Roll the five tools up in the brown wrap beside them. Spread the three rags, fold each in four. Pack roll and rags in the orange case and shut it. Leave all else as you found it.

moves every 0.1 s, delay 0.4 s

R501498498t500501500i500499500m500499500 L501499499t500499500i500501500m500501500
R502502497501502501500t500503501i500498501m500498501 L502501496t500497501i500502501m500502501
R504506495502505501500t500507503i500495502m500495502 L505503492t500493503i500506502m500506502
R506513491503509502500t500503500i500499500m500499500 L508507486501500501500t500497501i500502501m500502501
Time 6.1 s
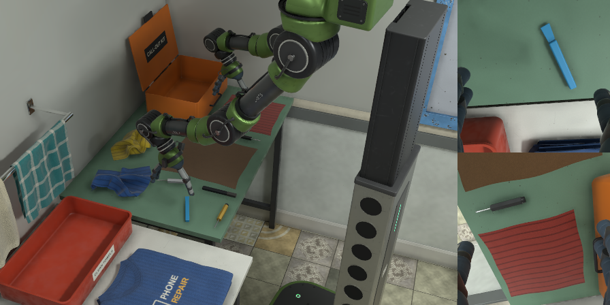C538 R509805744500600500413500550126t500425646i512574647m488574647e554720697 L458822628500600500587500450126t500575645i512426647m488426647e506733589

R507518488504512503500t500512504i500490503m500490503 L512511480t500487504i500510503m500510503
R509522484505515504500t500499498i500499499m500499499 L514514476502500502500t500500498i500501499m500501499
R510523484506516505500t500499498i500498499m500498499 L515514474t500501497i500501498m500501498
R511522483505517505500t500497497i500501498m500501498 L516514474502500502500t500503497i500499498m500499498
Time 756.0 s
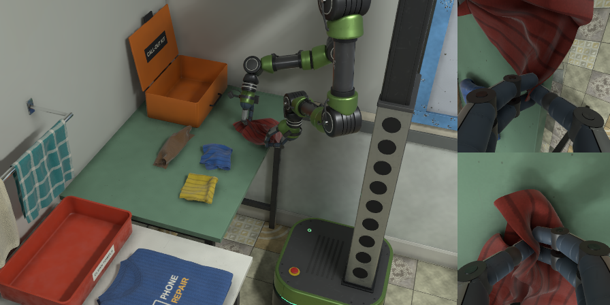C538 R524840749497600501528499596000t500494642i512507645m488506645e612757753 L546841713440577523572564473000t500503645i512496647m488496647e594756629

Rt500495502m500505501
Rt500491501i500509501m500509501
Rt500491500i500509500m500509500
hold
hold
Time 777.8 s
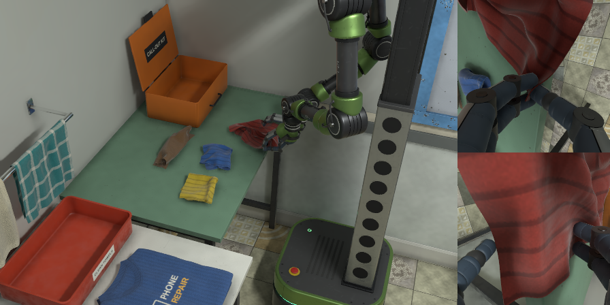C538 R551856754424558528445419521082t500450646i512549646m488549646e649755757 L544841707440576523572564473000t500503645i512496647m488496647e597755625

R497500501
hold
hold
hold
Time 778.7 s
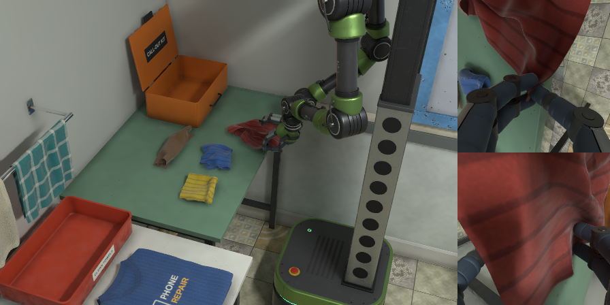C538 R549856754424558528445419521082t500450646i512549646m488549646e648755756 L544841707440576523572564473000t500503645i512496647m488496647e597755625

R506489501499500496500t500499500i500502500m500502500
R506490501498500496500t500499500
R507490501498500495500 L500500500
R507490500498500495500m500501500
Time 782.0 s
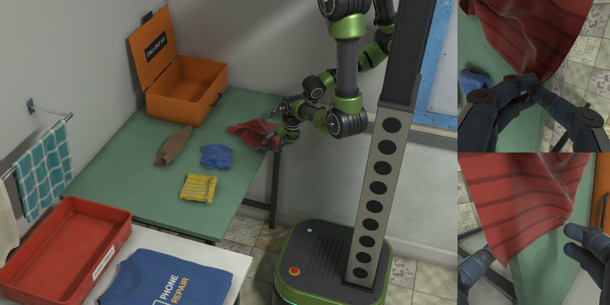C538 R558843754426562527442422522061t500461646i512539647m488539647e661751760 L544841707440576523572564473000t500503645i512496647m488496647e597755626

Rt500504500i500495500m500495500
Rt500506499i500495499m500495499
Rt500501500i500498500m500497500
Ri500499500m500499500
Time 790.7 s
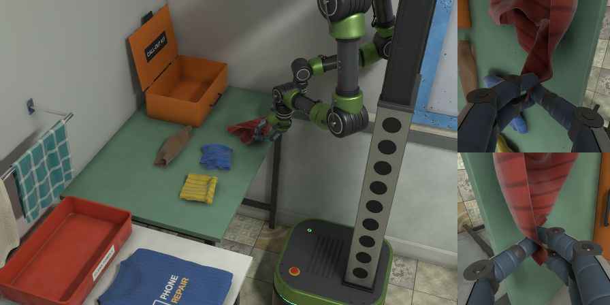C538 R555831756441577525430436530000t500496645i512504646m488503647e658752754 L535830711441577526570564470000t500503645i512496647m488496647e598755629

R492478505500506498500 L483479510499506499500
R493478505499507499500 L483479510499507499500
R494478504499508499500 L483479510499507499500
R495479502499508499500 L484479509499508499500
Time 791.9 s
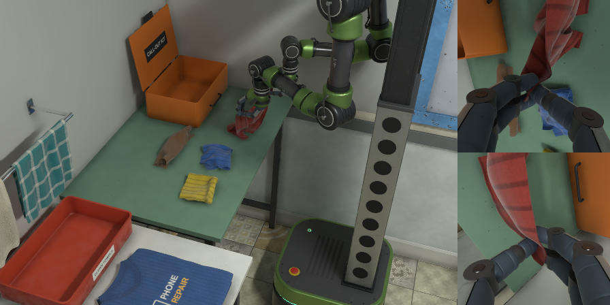C538 R548809760452580537436440549000t500496645i512505647m488503647e650755753 L518809721452580537563560451000t500503645i512496647m488496647e591758644

R503482491500515499500 L486482511501515501500
R504483490500515499500 L488484511501515501500
R505485489499515500500 L489485511501515501500
R505487489499515500500 L491487511500515500500
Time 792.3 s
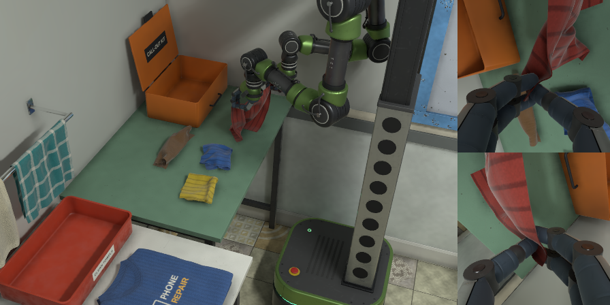C538 R549802758460580544447440560000t500496645i512505647m488503647e647755754 L513801725459580545553561441000t500503645i512496647m488497647e585758650

R505489488499515500500 L492488510500515500500
R504490488500515500500 L493490510500515500500
R504492488500514500500 L494491510501514500500
R503492488500514500500 L496492509501514500500
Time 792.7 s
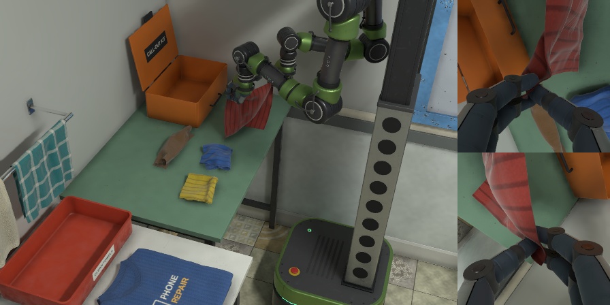C538 R550796755469581550458441569000t500496645i512505647m488503647e643756755 L508796729468579553541562433000t500503645i512497647m488497647e580757654

R504493487499513500500 L496492509500514501500
R503493486499513500500 L496493508500513501500
R502493486499513500500 L496493508500513500500
R501493485499513500500 L497493507500513500500
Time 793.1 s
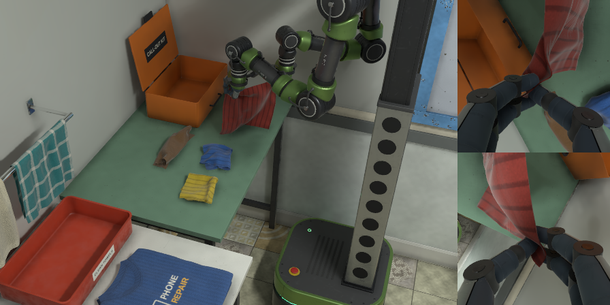C538 R551793751478581554470441575000t500496645i512505647m488503647e640757755 L506793732477579557530562427000t500503645i512497647m488497647e577757657

R501494485500513500500 L497494507500513500500
R501494485500513500500 L498494506500513500500
R501495485499513500500 L498495506500512500500
R500495485499512500500 L499495506500512500500
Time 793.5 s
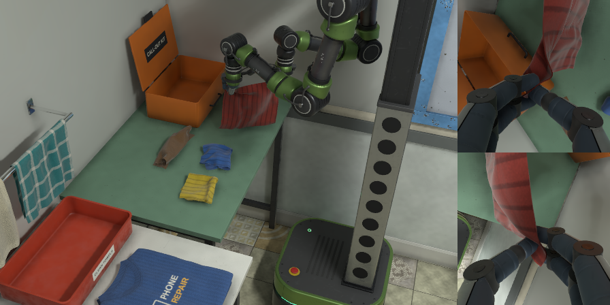C538 R552790746488581557484442580000t500496645i512505647m488503647e635757754 L504790736488579561515562423000t500502645i512497647m488497646e571755661

R499496485499512500500 L499495506500512500500
R499496485499512500500 L499495505500512500500
R499496485499512500500 L500496504500512500500
R499496485499511500500 L501497504500511500500
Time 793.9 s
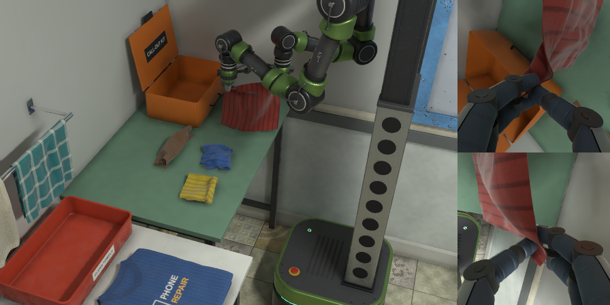C538 R553789741496582558495442582000t500496645i512505647m488503647e631758753 L504788738497579562505562422000t500502645i512497646m488497646e569755664

R498497485500511500500 L501497504501511500500
R498498486500510500500 L501497504500510500500
R498498487500510500500 L501497503500510501500
R498498487499510500500 L502498503500510501500
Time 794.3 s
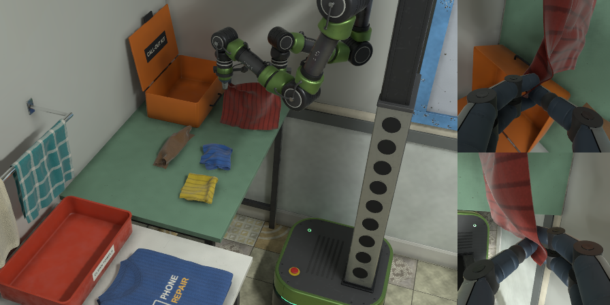C538 R552787735506582556509443582000t500496645i512505647m488503647e625758751 L503787740507579561492562422000t500502645i512497646m488498646e565753667

R498498488499509501500 L502498503500509500500
R498498488499509501500 L502499503500509500500
R499499489500508500500 L502499503500508500500
L502499501500506500500
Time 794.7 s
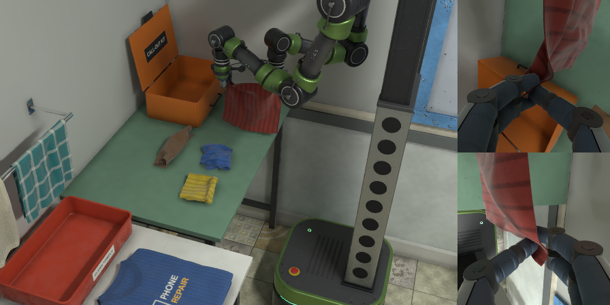C538 R551787731513582555519443580000t500496645i512505647m488503647e621758749 L503786742514579560482562424000t500502645i512497646m488498646e563752668

R500500496
R501500499
hold
hold
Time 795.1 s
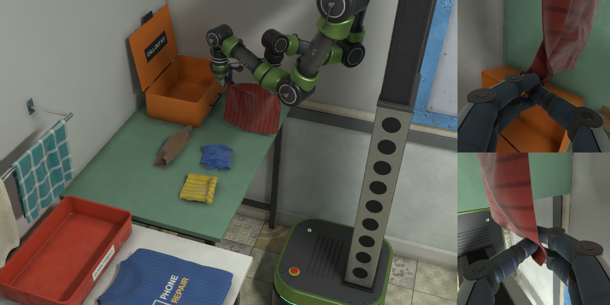C538 R550786727518583553527444578000t500496645i512505647m488503647e618757748 L504786743520579558474562426000t500502645i512497646m488498646e562752669

hold
hold
L502499501
hold
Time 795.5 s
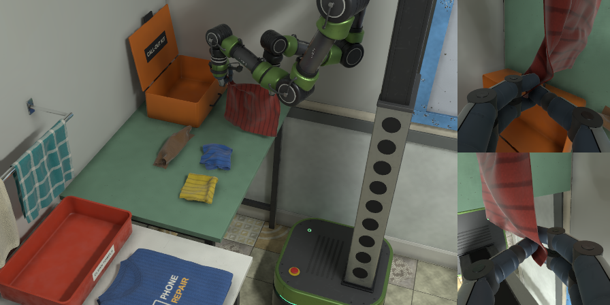C538 R550786726519583553528444578000t500496645i512505647m488503647e617757747 L504786743522579558473562426000t500502645i512497646m488498646e561751670

hold
hold
hold
hold
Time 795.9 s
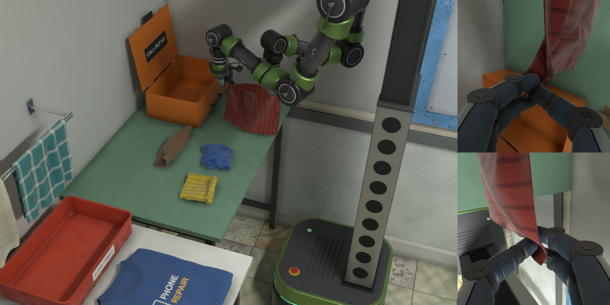C538 R550786726519583553528444578000t500496645i512505647m488503647e618757747 L504786743522579558473562426000t500502645i512497646m488498646e561751670

hold
hold
hold
hold
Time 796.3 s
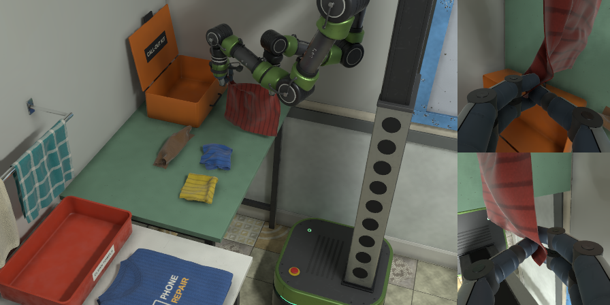C538 R550786726519583553528444578000t500496645i512505647m488503647e618757747 L504786743522579558473562426000t500502645i512497646m488498646e561751670

hold
hold
hold
hold
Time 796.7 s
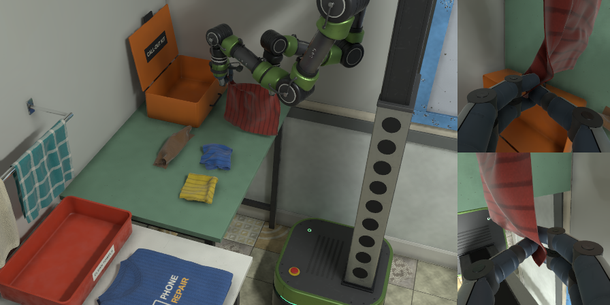C538 R550786726519583553528444578000t500496645i512505647m488503647e618757747 L504786743522579558473562426000t500502645i512497646m488498646e561751670

hold
hold
hold
hold
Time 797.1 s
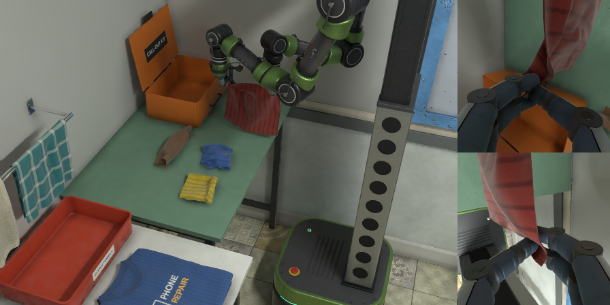C538 R550786726519583553528444578000t500496645i512505647m488503647e618757747 L504786743522579558473562426000t500502645i512497646m488498646e561751670

hold
hold
hold
hold
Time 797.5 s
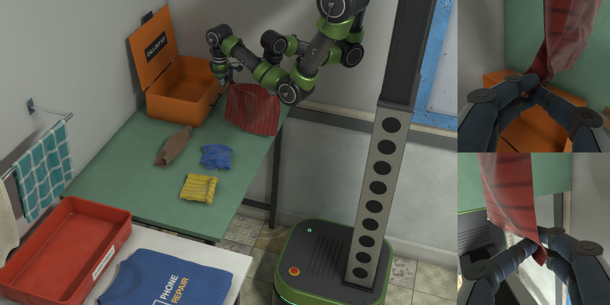C538 R550786726519583553528444578000t500496645i512505647m488503647e618757747 L504786743522579558473562426000t500502645i512497646m488498646e561751670

hold
hold
hold
hold
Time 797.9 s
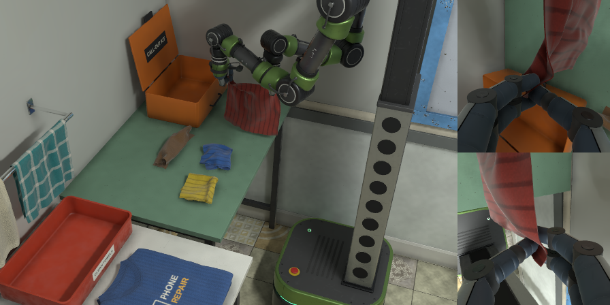C538 R550786726519583553528444578000t500496645i512505647m488503647e618757747 L504786743522579558473562426000t500502645i512497646m488498646e561751670

hold
hold
hold
hold
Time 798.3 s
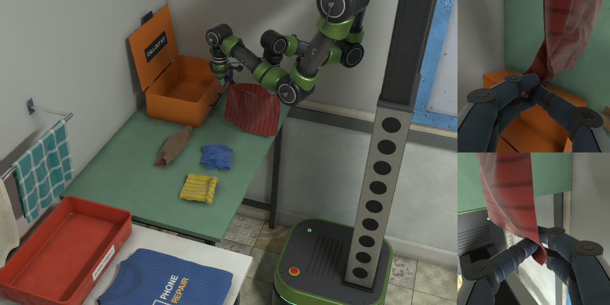C538 R550786726519583553528444578000t500496645i512505647m488503647e618757747 L504786743522579558473562426000t500502645i512497646m488498646e561751670

hold
hold
hold
hold
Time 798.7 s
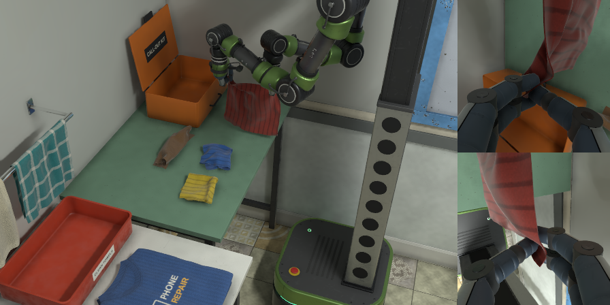C538 R550786726519583553528444578000t500496645i512505647m488503647e618757747 L504786743522579558473562426000t500502645i512497646m488498646e561751670

hold
hold
hold
hold
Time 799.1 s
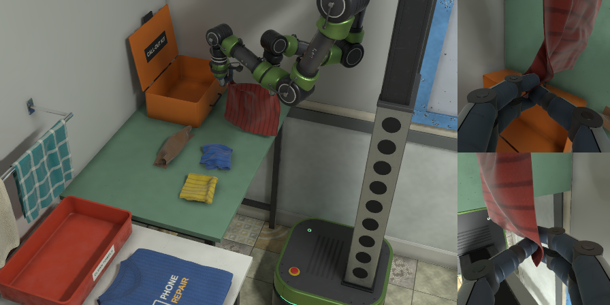C538 R550786726519583553528444578000t500496645i512505647m488503648e618757747 L504786743522579558473562426000t500502645i512497646m488498646e561751670

hold
R501504500 L501504500
R502508500499500501500 L502508500
R503512501 L503512500499500501500
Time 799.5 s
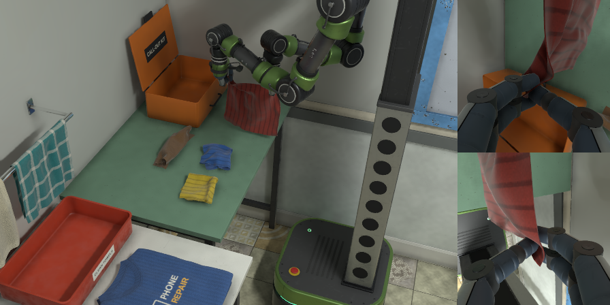C538 R550786726519583553528444578000t500497645i512505647m488503648e618757747 L504786743522579558473562426000t500502645i512497646m488498646e561751670

R503514502 L503514501498500501500
R503515502 L503514502
R503514503499500500500 L503514503498500501500
R503513504 L503513504498500501500
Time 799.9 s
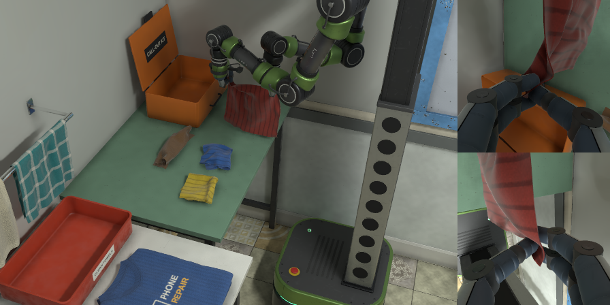C538 R550788726519583552529444578000t500497645i512505647m488503648e618757747 L504788743522579558473562426000t500502645i512497646m488498646e561752670

R503512505 L503512505498500501500
R504511507499500501500 L504511507498500501500
R505510509 L505509509498500501500
R506509512498500501500 L506509512497500501500
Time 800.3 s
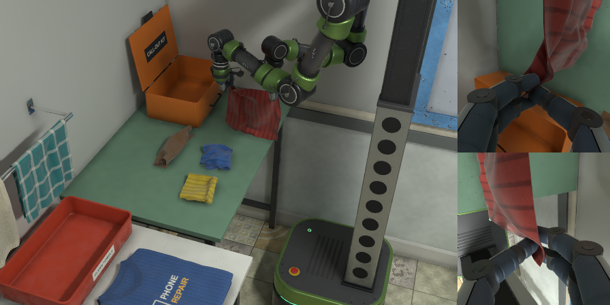C538 R551794727519584552529445579000t500497645i512505647m488503648e621758749 L505793744521580556472559425000t500502645i512497646m488498646e563752670

R507508514 L507508515497500501500
R507508516 L508508517497500501500
R508509518499500501500 L508507518497500502500
R508508518 L508508518497500502500
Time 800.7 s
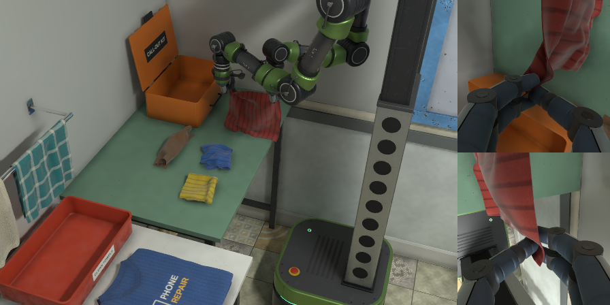C538 R552797730519584551529446579000t500497645i512505647m488503648e624758750 L506797746520582554472557423000t500502645i512497646m488498646e563752671

R508508518499500501500 L507508518497500501500
R507509517 L507508518497500501500
R507510517499500500500 L507509517
R507510516499500500500 L507509516498500501500
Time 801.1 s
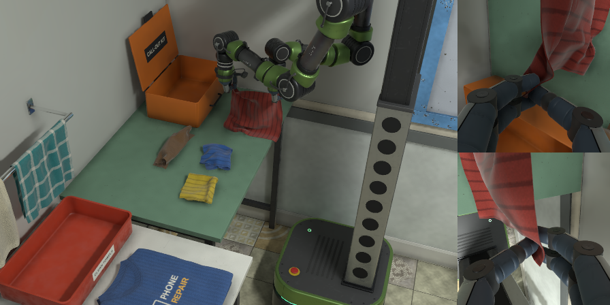C538 R554801735518585549529448580000t500497645i512505647m488503648e628758752 L509800753519584550471554421000t500502644i512497646m488498646e562750675

R507510516 L507510516498500501500
R507510516499500501500 L507509516497500501500
R507509516 L507509516
R507509517499500501500 L507509516498500501500
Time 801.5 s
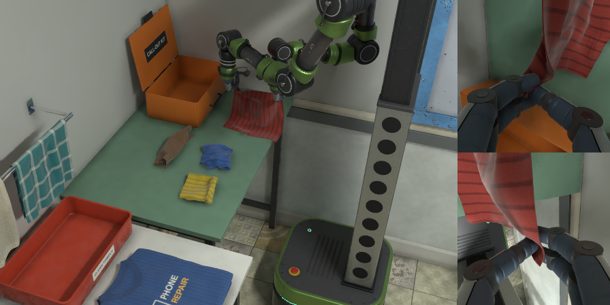C538 R557804743518586548530449581000t500497645i512505647m488503648e635757754 L511804760518586547470551419000t500502644i512497646m488498646e561748680

R507509516 L507509516498500501500
R507510516499500500500 L507509516498500501500
R507510516499500500500 L507510516
R507510516499500501500 L507510517499500501500
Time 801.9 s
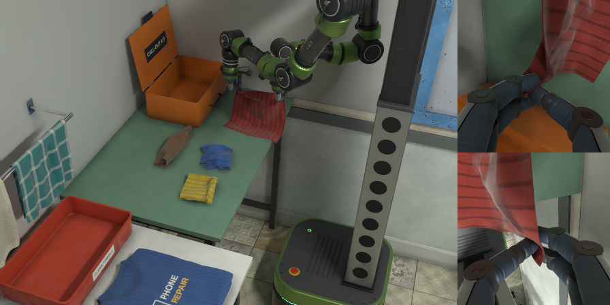C538 R559808748517587547530450581000t500497645i512505647m488503648e638757754 L513807765517588545470548418000t500502644i512497646m488498646e560746684

R508510517499500501500 L508510518
R508510519499500501500 L508509519499500501500
R507510520 L508510519
R508510519499500500500 L508509519498500501500
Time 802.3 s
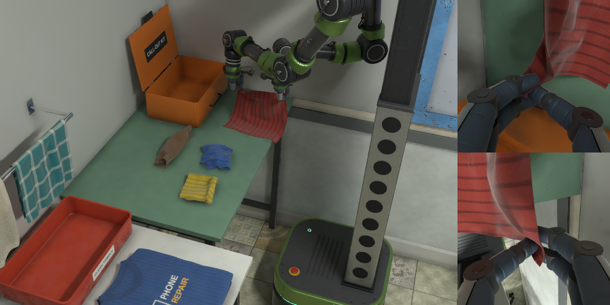C538 R561811754517587545530452582000t500497645i512505647m488503648e642756754 L515811771516589543469546417000t500502644i512497647m488498646e560744689

R508510517499500500500 L507509517
R506509515499500501500 L506508515
R505509512499500501500 L505508512
R504508509 L504507509
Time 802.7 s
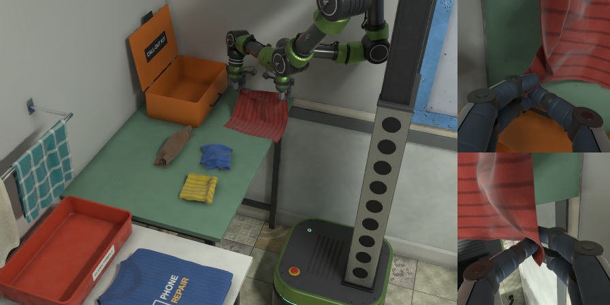C538 R564816762516588544531453583000t500497645i512505647m488503648e647755751 L518815779515590541469544416000t500502644i512497647m488498646e558738698

R503507505 L503506505499500500500
R501505500 L502505500
R500504496 L499504496
R498504491 L498504490
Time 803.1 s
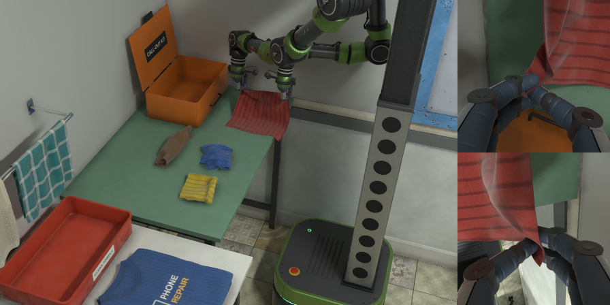C538 R566819766516589543531455583000t500497645i512505647m488503648e648755750 L520818784515590540469543415000t500502644i512497647m488498646e557734703

R497503487 L496503486
R495503484 L496503484
R495502483 L495502484
R496501488 L497501488
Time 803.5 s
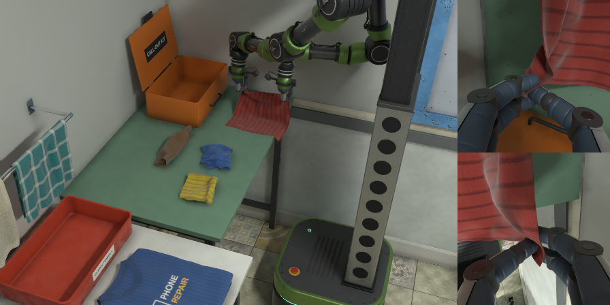C538 R566821767516589543531455584000t500497645i512505647m488503648e649755749 L520820784515591540469542415000t500502644i512497647m488498646e556731706

hold
hold
hold
hold
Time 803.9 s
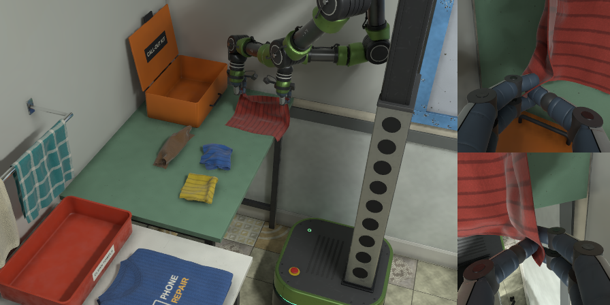C538 R564822762516589543531454583000t500497645i512505647m488503648e647755751 L518822779515591540469542415000t500502644i512497647m488498646e556735702

hold
L500499498
hold
hold
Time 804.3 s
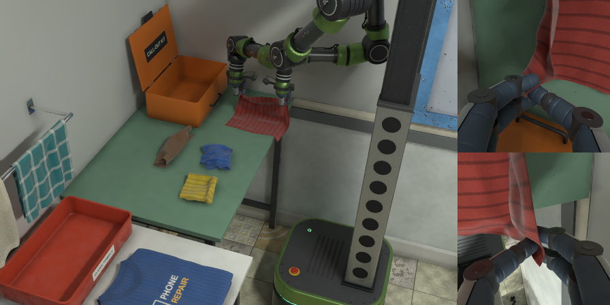C538 R564822761516589543531455584000t500497645i512505647m488503648e647755751 L518822778515591540469542415000t500502644i512497647m488498646e557736700

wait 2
R499500495 L499500495501500500500
R498501492501500500500 L498500492
R496502489 L496501489502500500500
R496502488 L496502488
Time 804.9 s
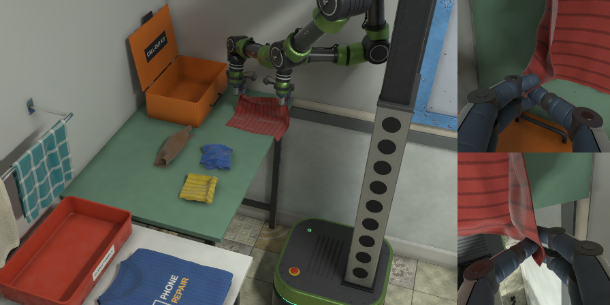C538 R564822761516589543531455584000t500497645i512505647m488503648e647755751 L518822778515591540469542415000t500502644i512497647m488498646e557736700

R496502488501500500500 L496503487502500499500
R496503487 L495503487502500499500
R495504487502500499500 L495504487502500499500
R495505487 L495505487502500499500
